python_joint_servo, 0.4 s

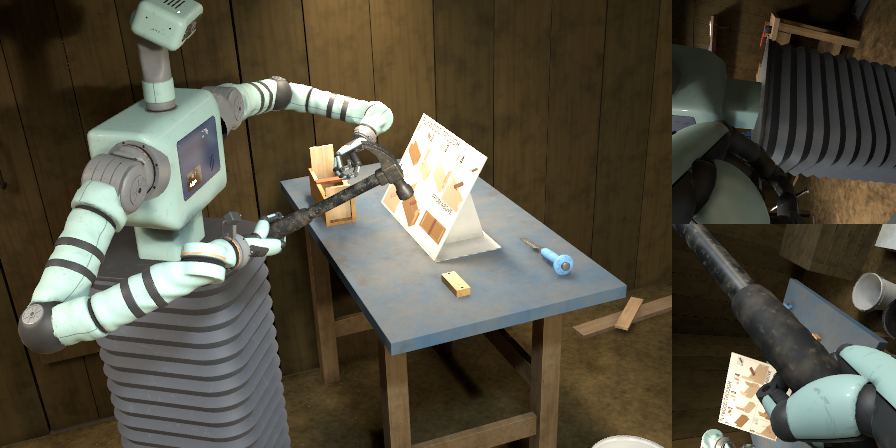R joints -8 59 11 131 -69 57 -117, 322 -198 378, -11 94 31, 71 30 -64, 0, tips 33 55 80, 18 29 63, -2 28 60. L joints 2 82 -13 86 -90 128 -19, 277 429 193, 17 -55 -82, 77 59 -24, 0, tips 14 -35 91, 16 -43 92, 6 -38 52. Torso joints 330. Base. Camera 851 -1431 973, -29 86 -42, 96 28 -8
right.servo_j([-0.145, 1.024, 0.192, 2.295, -1.203, 0.991, -2.034])
right.gripper.move(0.000)
right.move_thumb(0.033, 0.055, 0.080)
right.move_index(0.018, 0.029, 0.063)
right.move_middle(-0.002, 0.028, 0.060)
left.servo_j([0.030, 1.425, -0.232, 1.496, -1.573, 2.240, -0.330])
left.gripper.move(0.000)
left.move_thumb(0.014, -0.035, 0.091)
left.move_index(0.016, -0.043, 0.092)
left.move_middle(0.006, -0.038, 0.052)
torso.move(0.330)
base.move(0.000, 0.000, 0.000)

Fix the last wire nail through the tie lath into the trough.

right.servo_j([-0.144, 1.013, 0.195, 2.298, -1.206, 0.988, -2.063])
right.move_thumb(0.030, 0.062, 0.075)
right.move_index(0.017, 0.028, 0.053)
right.move_middle(-0.003, 0.030, 0.051)
left.servo_j([0.053, 1.368, -0.249, 1.384, -1.465, 2.358, -0.549])
left.move_thumb(0.019, -0.054, 0.077)
left.move_index(0.021, -0.025, 0.075)
